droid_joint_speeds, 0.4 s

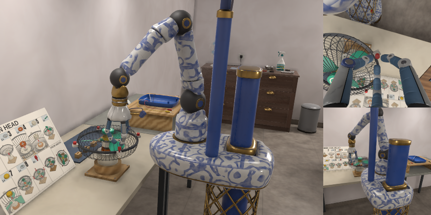R joints -49 9 -3 127 1 44 -29, 293 247 195, 0 0 -100, 26 96 0, 21, tips 0 -19 146, 16 9 147, -16 9 147. Torso joints 574. Base. Camera -201 1334 682, 28 -92 -28, -95 -30 4

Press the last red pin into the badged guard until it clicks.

[0.00, 0.09, 0.01, 0.05, 0.01, -0.14, 0.00, 0.85, 0.000, 0.000, 0.000, 0.000, 0.000, 0.000, 0.000, 0.000, 0.000, 0.000, 0.000, 0.000, 0.000]
